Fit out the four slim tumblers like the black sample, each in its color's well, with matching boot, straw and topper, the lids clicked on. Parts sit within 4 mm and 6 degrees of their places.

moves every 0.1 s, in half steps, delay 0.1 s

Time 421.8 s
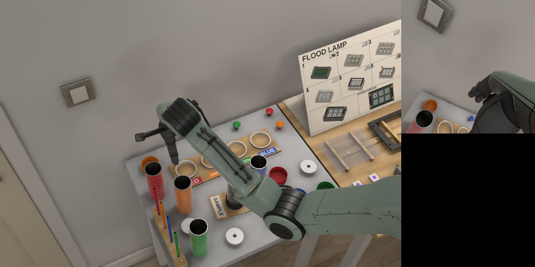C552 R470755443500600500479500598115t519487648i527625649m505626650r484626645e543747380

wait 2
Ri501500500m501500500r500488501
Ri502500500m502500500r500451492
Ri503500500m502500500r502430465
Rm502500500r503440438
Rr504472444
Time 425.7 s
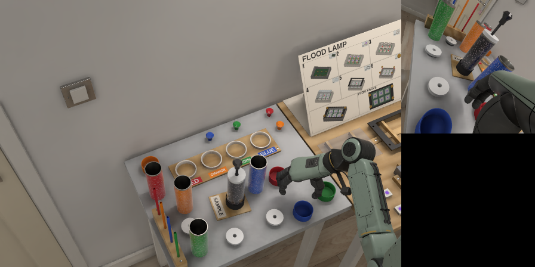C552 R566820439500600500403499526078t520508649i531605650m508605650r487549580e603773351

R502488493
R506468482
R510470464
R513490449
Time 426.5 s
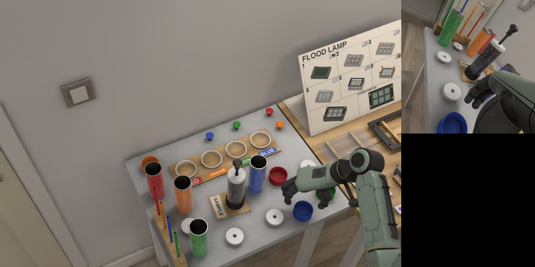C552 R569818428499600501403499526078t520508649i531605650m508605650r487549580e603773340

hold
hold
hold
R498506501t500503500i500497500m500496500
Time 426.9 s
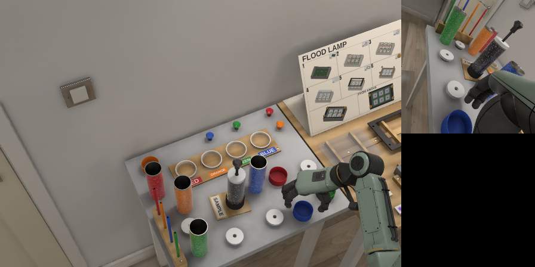C552 R570820427499600500403499526078t520508649i531605650m508605650r487549580e603773339

R498516501t500505500i500495500m500495500
R498522501m500495500
R500524500t500504500i500495500m500495500
R500522500t500504500i500495500m500495500
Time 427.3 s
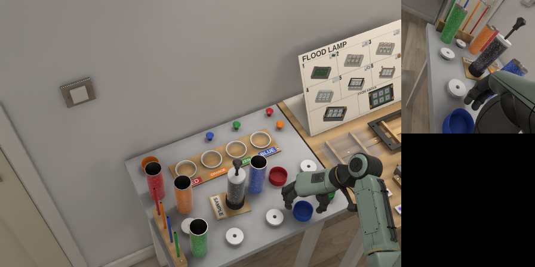C552 R569823428499600500403499526070t520512649i530600650m508600650r487549580e603773339

R500516500t500504500i500495500m500495500
Rt500504500i500495500m500495500
Rt500504500i500495500m500495500
R500500500t499504500i500495500m500495500
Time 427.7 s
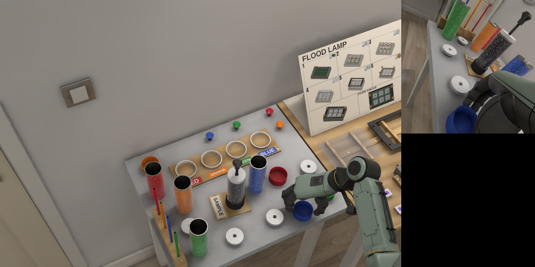C552 R569827427499600500403499526059t520516649i530595650m508594650r487549580e603773339

Rt499504500i500495500m500495500
Rt499500500i500499500m500499500
Rt501505499i500498499m500498499r500500499
Rt501511498i500496499m500496498r500500496
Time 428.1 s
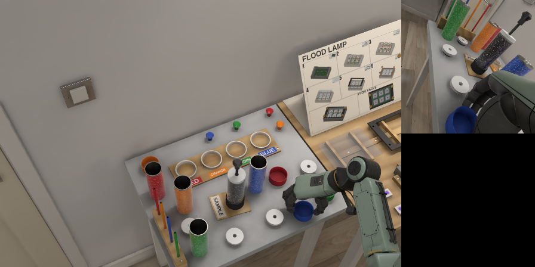C552 R569827427499600500403499526055t519517649i531590650m508591650r487549580e603773339

Rt501514498i500494499m500494498
R500498500r500500496
R499486506t501513499i499493499m500493499r500500497
R497472515r500500497
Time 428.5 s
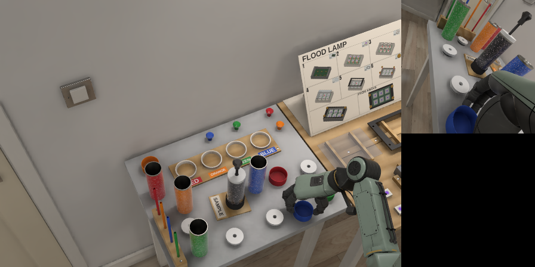C552 R569827427499600500403499526053t520519648i531590650m508591649r487549576e603773339

R494464541r500500497
R489464567r500501497
R483466585
R480466592r500501497
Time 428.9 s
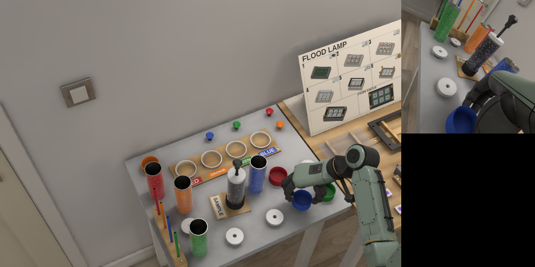C552 R568820436499600500403499526052t520519649i531590650m508590650r487549572e603773348

R478466591
R475470591r500501497
R466480590
R458492589
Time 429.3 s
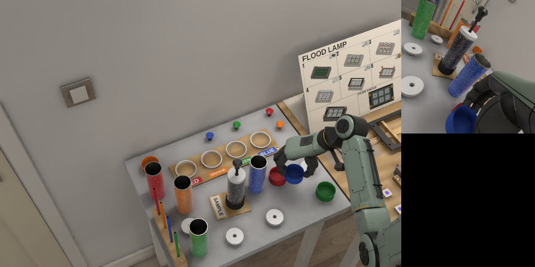C552 R563813456500600500403500526052t520519649i531590650m508590650r487550569e601771369

R454504587
R451510587
R450514585
R453516583
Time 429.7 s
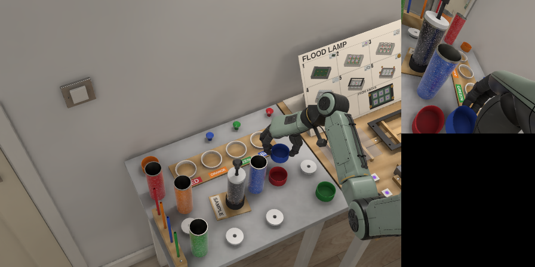C552 R553813476500600499403500526052t520519649i531590650m508590650r487551568e597764389

R459516578
R463516570
R472516552
R483518531
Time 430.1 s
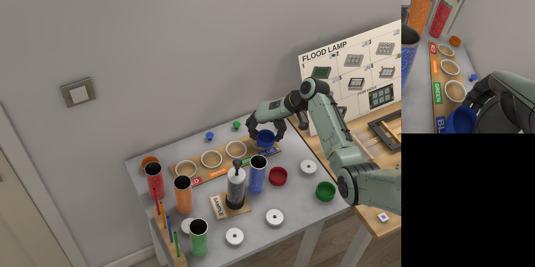C552 R543817493500600499403500526052t520519649i531590650m508590650r487551568e591753407

R491514515
hold
hold
hold
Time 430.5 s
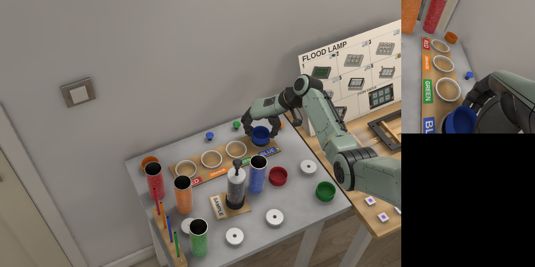C552 R541819498500600500403500526052t520519649i531590650m508590650r487551568e589749412

R503508500
R506516501
R504516502
R501514502
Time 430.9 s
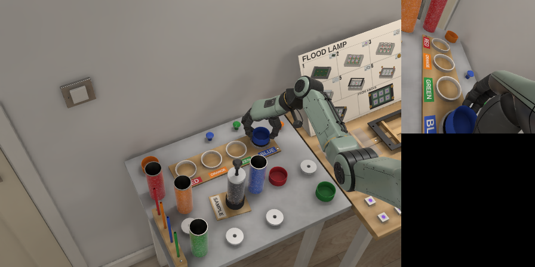C552 R541821498499600500403499526052t520519649i531590650m508590650r487551568e589749412

R500514500
R500514497
R502510499
R500506500
